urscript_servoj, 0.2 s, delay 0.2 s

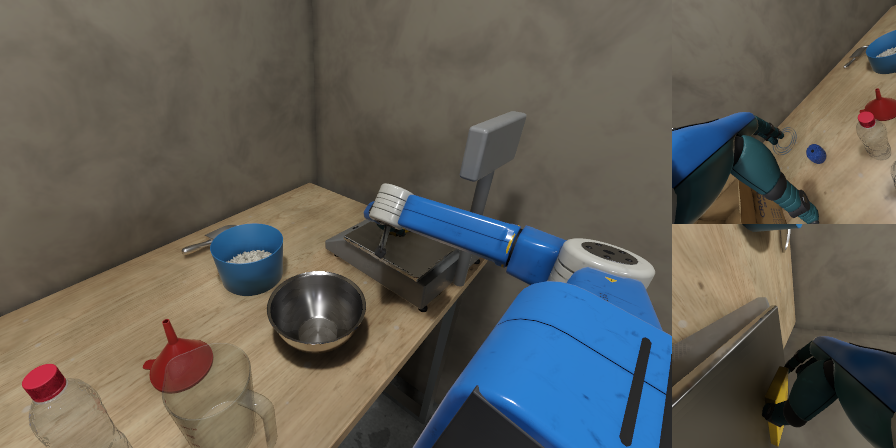R joints 9 79 -9 95 28 -63 11, 542 -652 34, -6 -71 -70, 100 -8 0, 30, tips 15 16 124, 16 77 125, 6 45 63. L joints 84 82 -40 127 89 -96 66, 460 191 282, 0 0 -100, -100 0 0, 96, tips 15 12 123, 21 -106 124, 4 -106 125. Torso joints 644. Base. Head -43 31. Camera 119 -63 482, 62 -58 -52, -68 -73 0
servoj([0.1520, 1.3782, -0.1625, 1.6539, 0.4922, -1.1050, 0.1865]) # right
rq_move(174) # right
set_thumb([0.015, 0.016, 0.124]) # right
set_index([0.016, 0.077, 0.125]) # right
set_middle([0.006, 0.045, 0.063]) # right
servoj([1.4726, 1.4267, -0.7039, 2.2224, 1.5552, -1.6783, 1.1481]) # left
rq_move(0) # left
set_thumb([0.015, 0.012, 0.123]) # left
set_index([0.021, -0.106, 0.124]) # left
set_middle([0.004, -0.106, 0.125]) # left
set_torso([0.644])
set_base([0.000, 0.000, 0.0000])
set_head([-0.7504, 0.5492])

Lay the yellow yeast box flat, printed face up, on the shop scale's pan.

servoj([0.1500, 1.3623, -0.1726, 1.6468, 0.4732, -1.0955, 0.1937]) # right
rq_move(214) # right
set_thumb([0.016, 0.035, 0.121]) # right
set_index([0.018, 0.058, 0.122]) # right
set_base([0.000, 0.000, 0.0003])
